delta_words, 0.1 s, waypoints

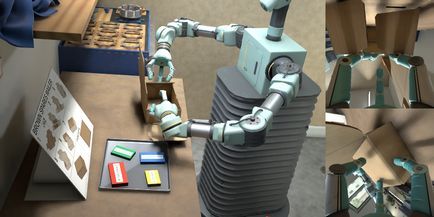R 50 832 1613, -8 60 -80, 89 40 22, 73, tips 0 -44 147, 39 23 147, -39 22 147. L 60 834 1422, -16 14 98, -84 51 -21, 49, tips 0 33 147, 28 -16 146, -28 -16 147. Base. Camera 1787, 4 52 85, 100 -8 0

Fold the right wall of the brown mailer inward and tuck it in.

R left 6 down 9 near 7 tipaway 9 cw 17 tipleft 1 open 2t500500501i501500500m500500500 L down 12 near 1 tipaway 0 open 10t500506500i509501501m500500500 B500500500
